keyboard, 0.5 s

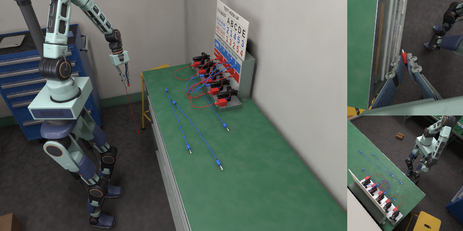R -330 834 1338, 15 97 -19, -79 0 -61, 11. Base. Camera 1772, -4 64 77, 100 6 0

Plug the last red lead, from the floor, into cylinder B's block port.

> x11
